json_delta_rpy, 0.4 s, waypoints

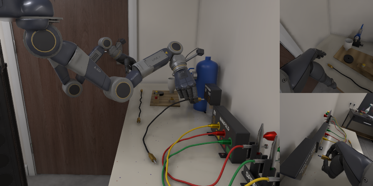R 614 -291 892, 32 -18 -93, -48 -88 0, 2, tips 18 34 106, 19 57 108, 6 45 62, -10 43 56, -22 42 51. L 550 200 917, 22 -42 -88, -88 -47 0, 96, tips 15 12 123, 21 -106 124, 4 -106 125, -13 -107 122, -28 -104 102. Base. Camera 79 -946 1179, 39 87 -29, 91 -41 0

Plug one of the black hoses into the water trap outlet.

{"right": {"position": {"x": 17.5, "y": -8.5, "z": 0.1}, "rotation": {"roll": -0.3, "pitch": -0.5, "yaw": -0.7}, "grip": 0.00, "thumb": {"thumb_x": 1.7, "thumb_y": 13.5, "thumb_z": -7.2}, "index": {"index_x": 3.0, "index_y": -15.0, "index_z": -9.3}, "middle": {"middle_x": 0.0, "middle_y": 0.0, "middle_z": 0.5}, "ring": {"ring_x": -0.1, "ring_y": 0.1, "ring_z": 0.1}, "little": {"little_x": -0.3, "little_y": -0.1, "little_z": 0.2}}, "left": {"position": {"x": 0.0, "y": 0.1, "z": -0.1}}, "base": {"forward": 0.1, "left": 0.0, "turn_left": 0.0}}
